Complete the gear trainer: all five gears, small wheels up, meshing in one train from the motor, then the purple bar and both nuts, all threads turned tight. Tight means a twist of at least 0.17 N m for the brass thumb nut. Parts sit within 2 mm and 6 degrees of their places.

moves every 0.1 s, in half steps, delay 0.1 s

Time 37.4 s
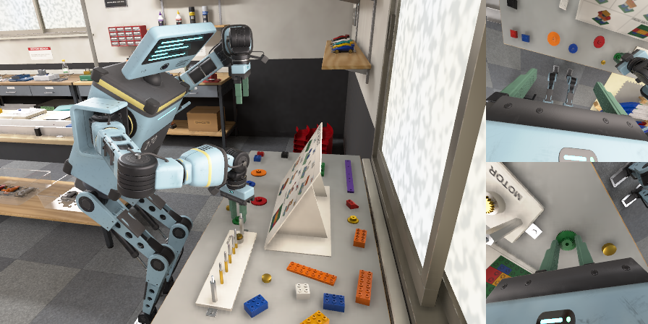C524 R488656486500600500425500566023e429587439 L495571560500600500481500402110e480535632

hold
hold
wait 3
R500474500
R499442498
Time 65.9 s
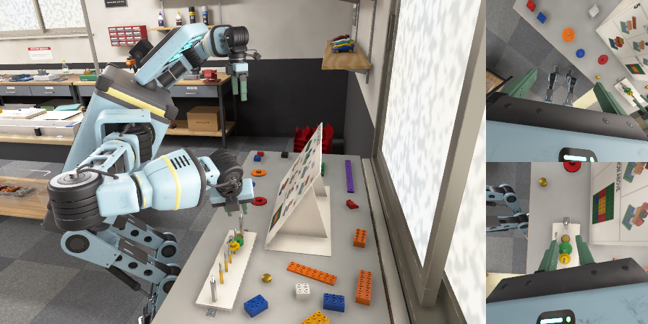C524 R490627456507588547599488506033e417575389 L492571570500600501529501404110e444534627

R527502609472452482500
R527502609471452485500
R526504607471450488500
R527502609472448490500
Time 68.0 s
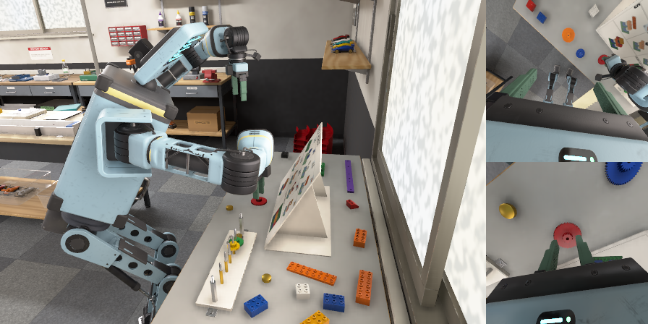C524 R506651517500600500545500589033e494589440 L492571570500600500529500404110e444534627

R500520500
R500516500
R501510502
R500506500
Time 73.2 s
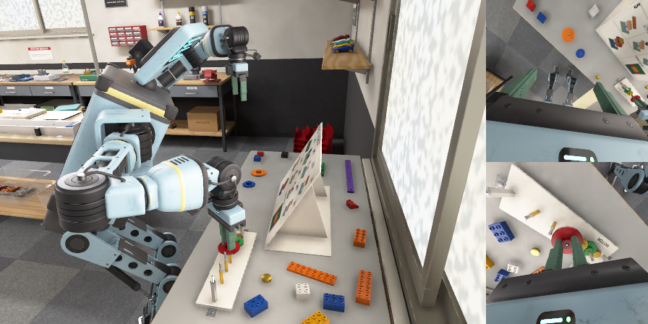C524 R483641432500600500441500581018e420576389 L492571570500600500529500404110e444534627

R500510500
R500510500
R500510500
R500510500
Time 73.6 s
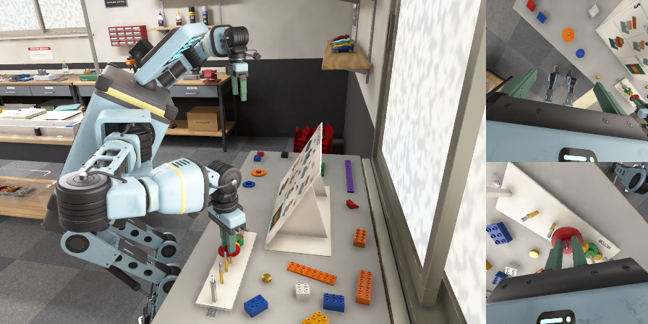C524 R483643432500600500441500581018e420576389 L492571570500600500529500404110e444534627

R500510500
R500510500
R500510500
R500508500
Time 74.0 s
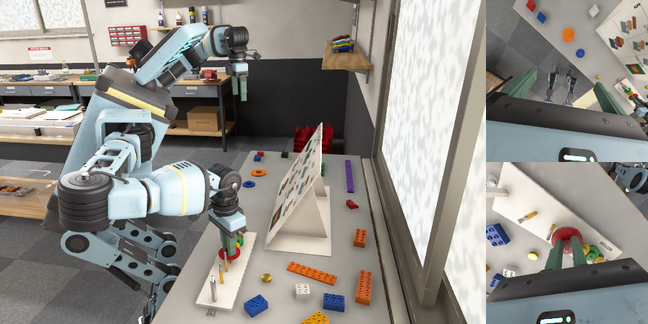C524 R483645432500600500441500581018e421576389 L492571570500600500529500404110e444534627

hold
R500500500
hold
hold
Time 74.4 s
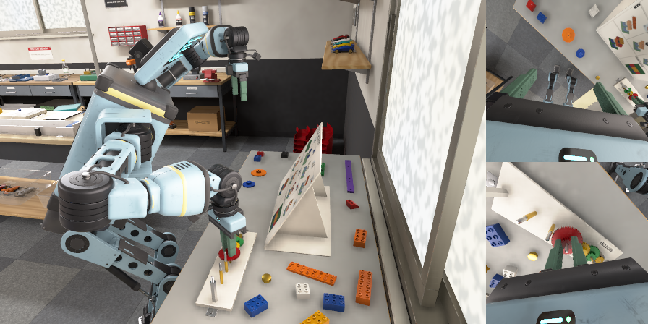C524 R483645432500600500441500581018e421576389 L492571570500600500529500404110e444534627

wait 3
R500500500500500500510 L498502504
R500500500500500500509 L486510519
R500496500 L473520536500498500500
R501472502 L456532557500494500500
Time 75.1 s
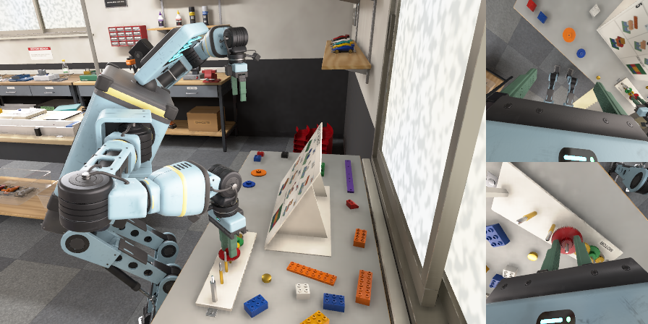C524 R483645432500600500441500581027e421576389 L491572572500600501529501404110e443535629

R502446506500500500506 L444540572500490500500
R502430529 L438544581500486500500e438520585
R506428561500498500500 L435546583500480500500e432524582
R509448592500494500500 L435546583500476500500e425530579
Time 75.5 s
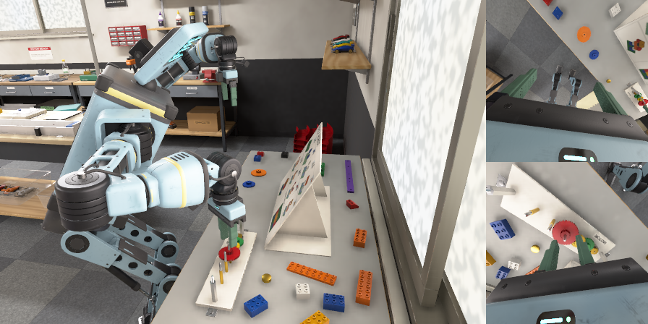C524 R484635435500600500441500581033e421575389 L479580586500600501536500407110e433539646

R513474613501492502500 L436548585501476502500e422536574
R514490622501488502500 L437546583500476500500e418538565
R514498624500486500500 L436546585498476501500e412544559
R512500626500484500500 L436546585499476503500e407550555
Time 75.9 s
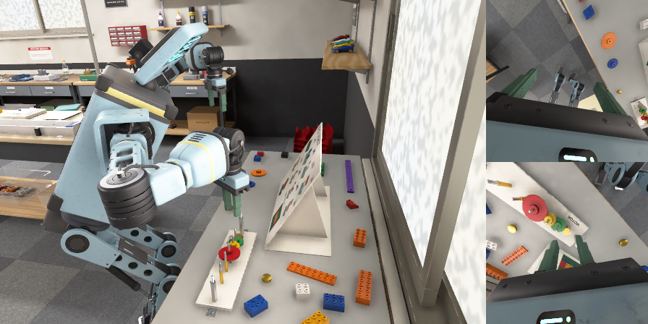C524 R486628458500600500436500577033e444577393 L465591605501600500552500415110e415547663

R513500627500484500500 L436548585501476502500e402552547
R514500624500484500500 L435548583500476500500e398558537
R514500622501482502500 L435546583500476500500e393560529
R514500624503482501500 L435544583501478502500
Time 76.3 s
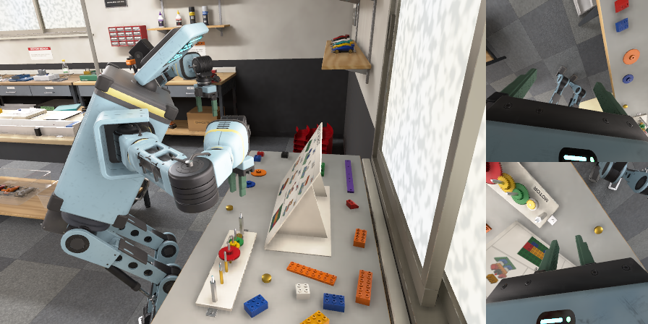C524 R489628485500600499427501569033e473579410 L450601623500600500567500426110e393559674

R514500624502484499500e584500615 L437544579501484502500
R514500624502484499500e571496621 L446540568501490502500
R514500624502482499500e558498622 L458532556500494500500
R513506623500482500500e545502621 L468522542
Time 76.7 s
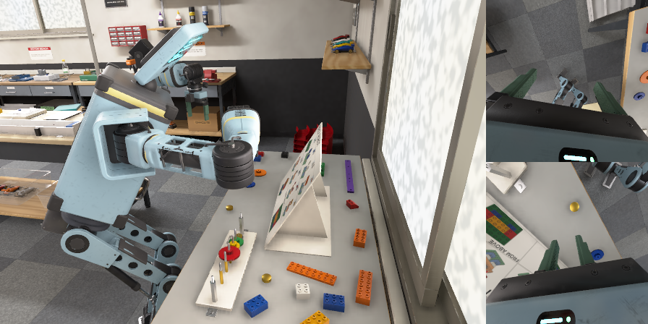C524 R493628516500600500418500557033e495579443 L436612641500600499576500435110e367575675

R513514620500484500500e532506620 L478514529503498501500
R513534613502488499500e520518608 L488508515
R513554601502490499500e510528593 L496504505500500500500
R509568573502492499500e503534567 L500500500
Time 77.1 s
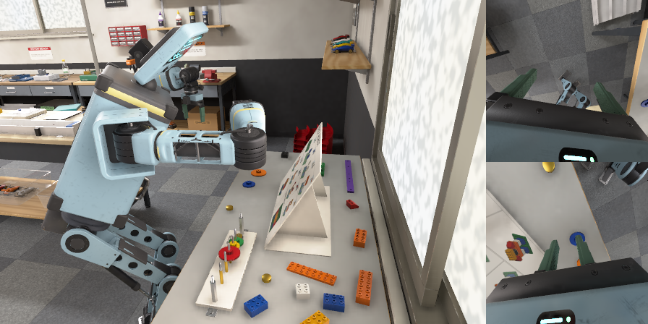C524 R495631539500600499413500549033e500581462 L432615647500600500577500436110e362577675

R506572542
R504562517502498499500
R503544505
R501524502
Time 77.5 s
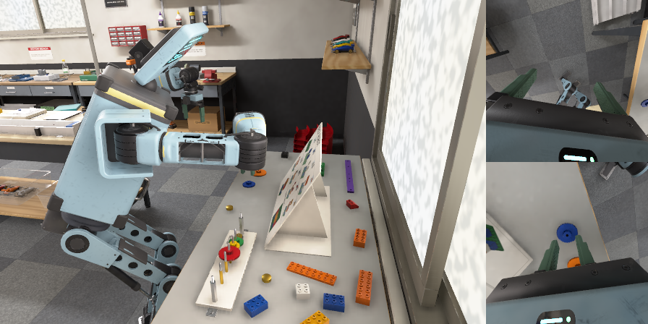C524 R496646551500600500411500545033e500588473 L432615647500600500577500436110e362577675

hold
hold
hold
R502510499
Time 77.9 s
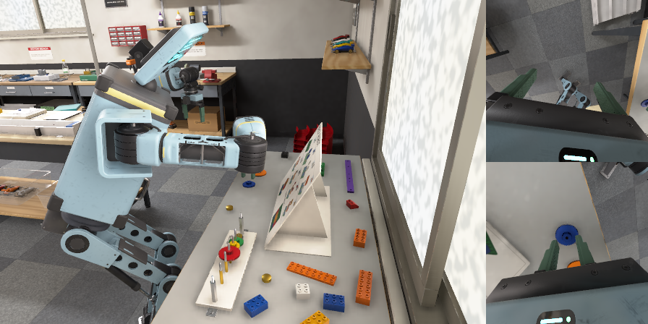C524 R496649551500600500411500545033e500590473 L432615647500600500577500436110e362577675

R502520499
R500524500
R500522500
R500518500
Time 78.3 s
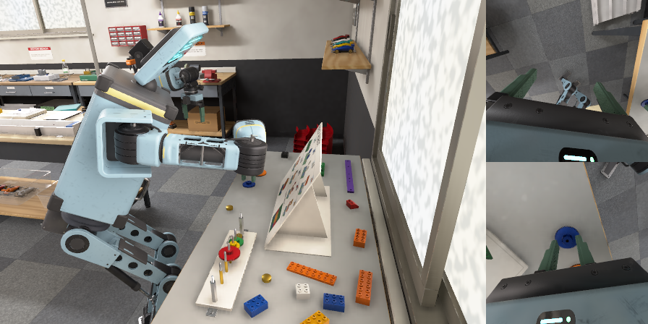C524 R497653551500600500411500545033e499592473 L432615647500600500577500436110e362577675

R501514502
R501510502
R500506500
hold
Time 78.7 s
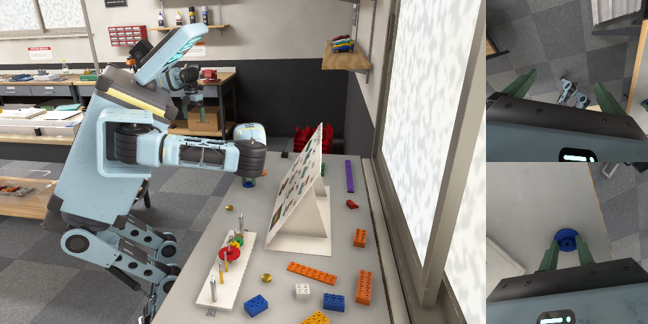C524 R497656551500600500411500545033e499594474 L432615647500600500577500436110e362577675

hold
R500500500500500500476
hold
hold
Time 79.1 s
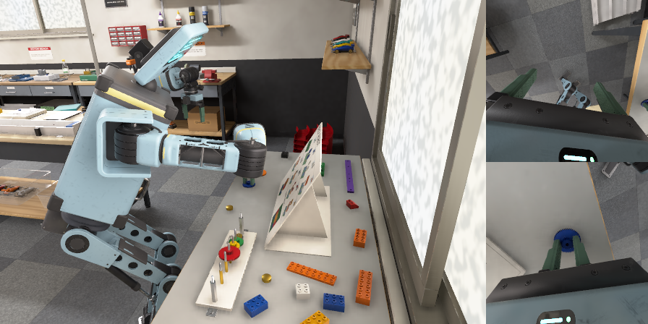C524 R497656551500600500411500545019e499594473 L432615647500600500577500436110e362577675

hold
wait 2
R500474500
R499444498
R499418487500498500500e507452488
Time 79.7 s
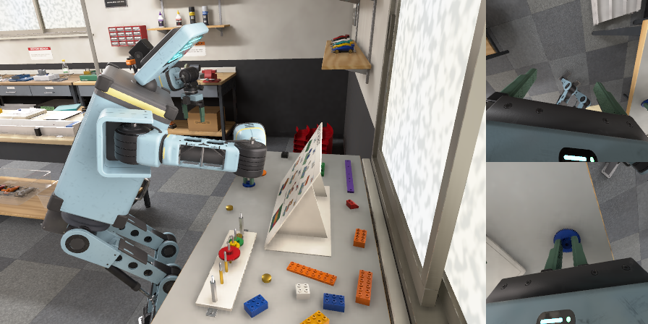C524 R497654551500600500411500545018e499593473 L432615647500600500577500436110e362577675

R496404472498496501500e506446472
R493408445499494503500e502450451
R490428418498492501500
R488454396500488500500
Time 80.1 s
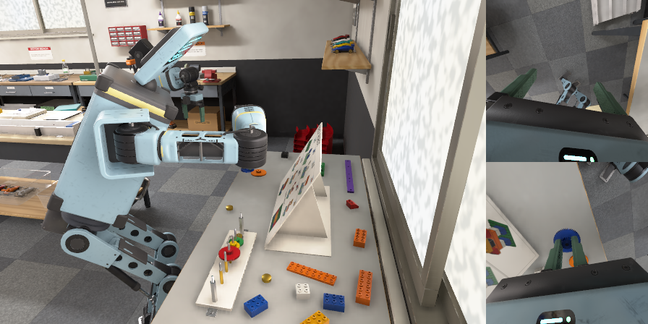C524 R496634544500600500410500543018e500582467 L432615647500600500577500436110e362577675

R485476386500484500500
R485492381498482501500
R487500380498482501500e453496380
R487502380498482501500
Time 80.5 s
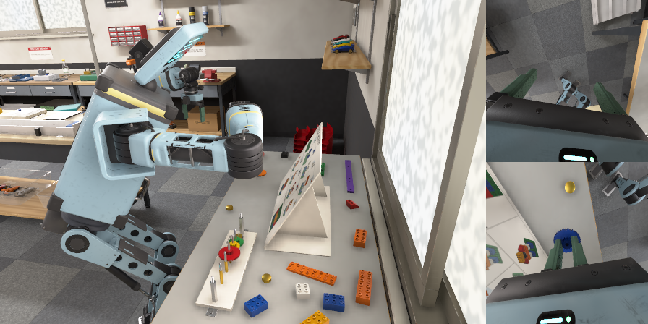C524 R493627520501600501405500532018e495580443 L432615647500600500577500436110e362577675

R486502378498480501500
R484502379498480501500
R485502381498482501500
R486502383498482501500
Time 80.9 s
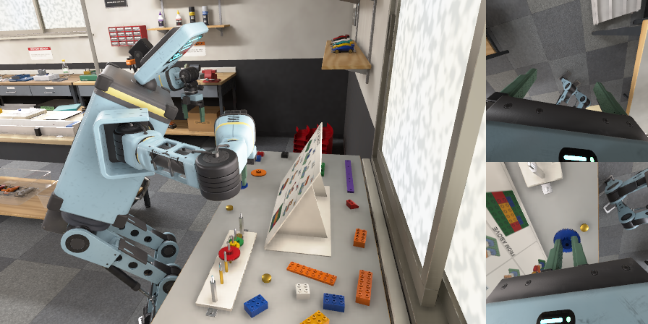C524 R490628494500600501402500518018e480579417 L432615647500600500577500436110e362577675

R488500382500480500500
R487500380500480500500
R485500381498482501500
R486500383497482499500e376490452
